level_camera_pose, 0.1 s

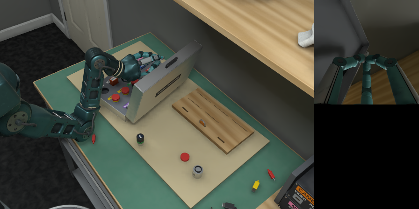R 8 788 934, 81 9 58, -14 -93 34, 2, tips 0 -13 153, 6 4 150, -7 4 153. Base. Camera 1900, 1 75 67, 100 -1 0
R502697483581509558486407534002t500500500i500500500m500500500 B500500500

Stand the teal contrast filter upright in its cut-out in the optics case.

R499704484576521562475421557000t500510495i494494496m507495496
